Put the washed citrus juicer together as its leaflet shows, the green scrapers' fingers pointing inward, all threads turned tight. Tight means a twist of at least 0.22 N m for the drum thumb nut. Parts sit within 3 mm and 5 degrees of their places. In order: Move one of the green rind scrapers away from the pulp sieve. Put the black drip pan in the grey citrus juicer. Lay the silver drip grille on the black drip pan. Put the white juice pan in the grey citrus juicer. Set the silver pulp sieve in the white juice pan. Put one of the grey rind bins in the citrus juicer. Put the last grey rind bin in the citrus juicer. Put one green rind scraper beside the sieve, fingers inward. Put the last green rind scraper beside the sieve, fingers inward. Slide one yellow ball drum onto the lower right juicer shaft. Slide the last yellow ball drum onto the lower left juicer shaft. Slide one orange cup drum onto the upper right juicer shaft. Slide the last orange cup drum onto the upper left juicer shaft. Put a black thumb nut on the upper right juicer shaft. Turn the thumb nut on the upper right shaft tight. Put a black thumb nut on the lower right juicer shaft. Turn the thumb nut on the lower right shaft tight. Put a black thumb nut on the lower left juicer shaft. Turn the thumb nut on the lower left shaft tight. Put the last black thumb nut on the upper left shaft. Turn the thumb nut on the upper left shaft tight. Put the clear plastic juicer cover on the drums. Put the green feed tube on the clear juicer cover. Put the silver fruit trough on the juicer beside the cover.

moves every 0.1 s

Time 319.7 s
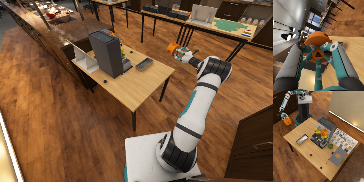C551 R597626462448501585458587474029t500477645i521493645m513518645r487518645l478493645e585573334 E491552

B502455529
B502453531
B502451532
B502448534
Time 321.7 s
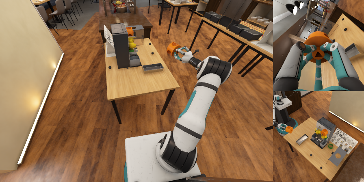C551 R596626462448501585458587474029t500477645i521493645m513518645r487518645l478493645e585573334 E491552

B504425549
B504426549
B504426549
B504426549
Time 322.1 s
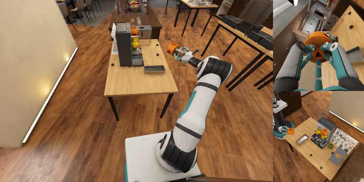C551 R596626462448501585458587474029t500477645i521493645m513518645r487518645l478493645e585573334 E491552

B504426548
B504427548
B504427548
B503428547
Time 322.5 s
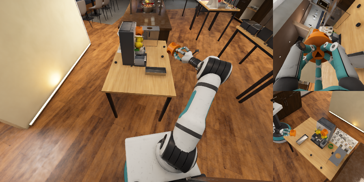C551 R596626462448501585458587474029t500477645i521493645m513518645r487518645l478493645e585573334 E491552

B503429546
B504431546
B504432545
B503433544
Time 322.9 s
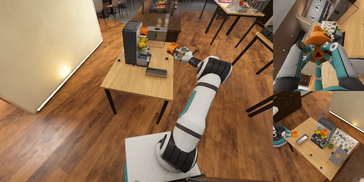C551 R596626462448501585458587474029t500477645i521493645m513518645r487518645l478493645e584573334 E491552

B503435543
B503436541
B503438540
B503440539
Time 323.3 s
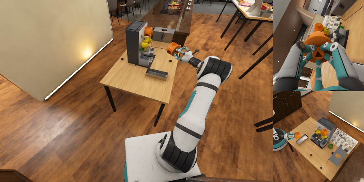C551 R596626462448501585458587474029t500477645i521493645m513518645r487518645l478493645e584573334 E491552

B503442538
B502445537
B502447535
B502449533
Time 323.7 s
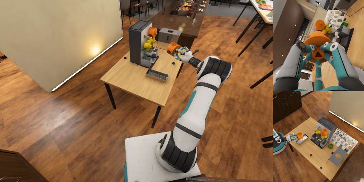C551 R596626462448501585458587474029t500477645i521493645m513518645r487518645l478493645e584573334 E491552

B502451532
B502454530
B501457528
B501460526
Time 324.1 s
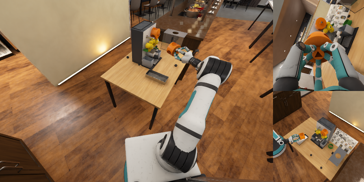C551 R596626462448501585458587473029t500477645i521493645m513518645r487518645l478493645e584573333 E491552

B501463525
B501465523
B501468521
B501472519
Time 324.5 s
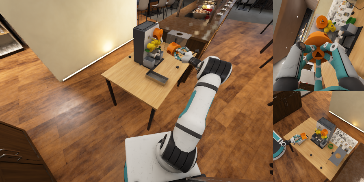C551 R596626462448501585458587474029t500477645i521493645m513518645r487518645l478493645e584573333 E491552

B501475516
B500478514
B500481512
B500484510
